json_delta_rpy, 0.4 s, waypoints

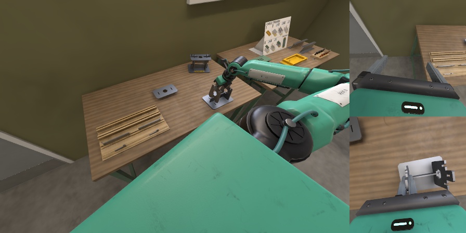R 391 -655 119, 35 -7 -93, -21 -98 0, 5. L 556 355 299, 72 -28 -63, -40 -92 -5, 110. Base. Head -41 54. Camera 109 -49 632, 45 -38 -81, -65 -76 0

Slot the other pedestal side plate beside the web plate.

{"right": {"position": {"x": 0.0, "y": 0.0, "z": -14.7}, "rotation": {"roll": 0.0, "pitch": 0.8, "yaw": -1.5}, "grip": 0.00}, "left": {"position": {"x": -0.3, "y": 0.2, "z": 0.1}, "rotation": {"roll": -0.1, "pitch": -0.1, "yaw": 0.0}}}
